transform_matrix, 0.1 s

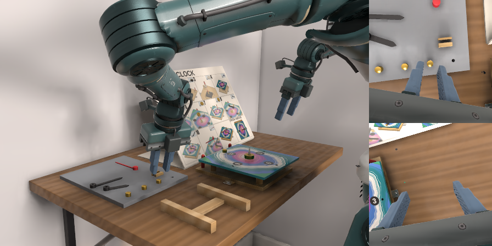R 366 -229 133, 32 0 -95, 6 -100 2, 76. L 452 231 55, 32 -9 -94, -26 -96 0, 25. Base. Camera -147 773 354, 67 -71 -23, -72 -69 0
right matrix: 0.944 0.056 0.324 0.366 0.059 -0.998 -0.001 -0.229 0.323 0.020 -0.946 0.133; gripper: 0.076
left matrix: 0.908 -0.264 0.325 0.452 -0.248 -0.964 -0.091 0.231 0.337 0.002 -0.941 0.055; gripper: 0.025
base: 0.000 0.000 0.000

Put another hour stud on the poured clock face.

right matrix: 0.945 0.056 0.324 0.366 0.059 -0.998 -0.001 -0.229 0.323 0.020 -0.946 0.133
left matrix: 0.906 -0.264 0.330 0.458 -0.250 -0.964 -0.085 0.229 0.341 -0.005 -0.940 0.040
